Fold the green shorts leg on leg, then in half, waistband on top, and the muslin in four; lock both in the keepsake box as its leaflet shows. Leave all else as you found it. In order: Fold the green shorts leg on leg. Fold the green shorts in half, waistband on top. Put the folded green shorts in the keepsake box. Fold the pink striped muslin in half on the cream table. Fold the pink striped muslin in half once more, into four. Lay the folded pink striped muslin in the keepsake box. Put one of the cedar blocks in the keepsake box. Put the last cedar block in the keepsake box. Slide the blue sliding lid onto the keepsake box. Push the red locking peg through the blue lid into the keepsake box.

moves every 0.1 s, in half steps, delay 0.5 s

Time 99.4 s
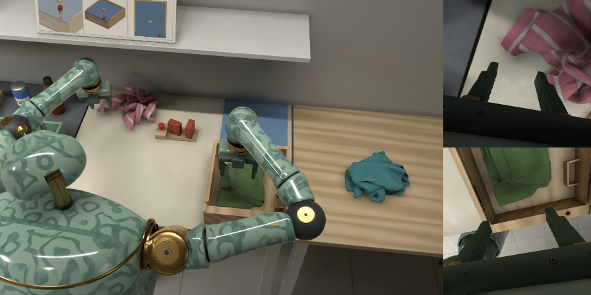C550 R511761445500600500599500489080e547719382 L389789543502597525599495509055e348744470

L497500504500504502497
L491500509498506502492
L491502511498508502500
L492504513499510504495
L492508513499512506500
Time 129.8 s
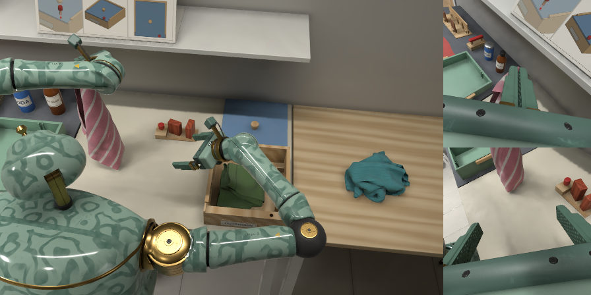C550 R472755462424553538544500590109e549731377 L401696492449542575582498557002e360667433

L501500496497524508500
L501498496497526508500
L501498496495526509500e461528529
L502500498495528509500
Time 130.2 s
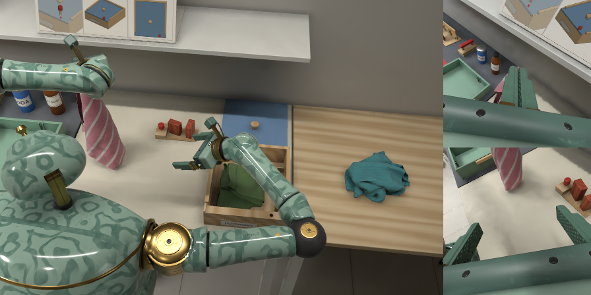C550 R472755462424553538544500590109e549731377 L401696492458542581590504544002e353669436

L500500498497528510500
L501498496497528510500
L503498496497528510500
L504500497495528511500
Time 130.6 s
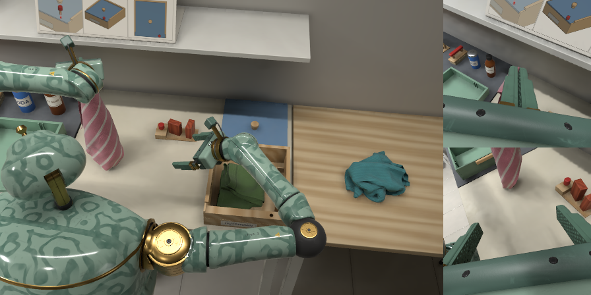C550 R472755461424553538544500590109e549731377 L401696491471541586596511527002e345672440

L504502497495530511500
L503502496495530509500
R500500498 L503500496497530508500
L503500496497530510500e479546527
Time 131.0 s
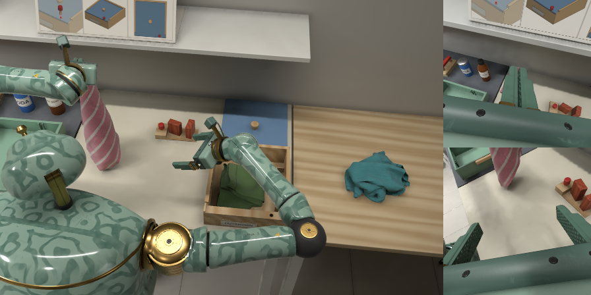C550 R472755462424553538544500590109e549731377 L401695491487542590598518506002e337679446

L506500497498530512500
L506500497500530512500
L506500497504530514500
L504498497508528513500
